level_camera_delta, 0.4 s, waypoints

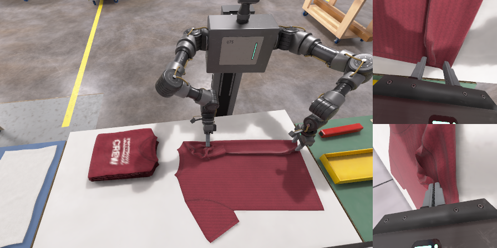R 94 915 567, 0 76 -65, 1 65 76, 3. L 575 907 548, 0 100 0, 1 0 100, 42. Base. Camera 956, -2 79 62, 100 3 0

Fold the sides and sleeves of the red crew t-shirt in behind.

R500486491513500500497 L500500500 B500500500
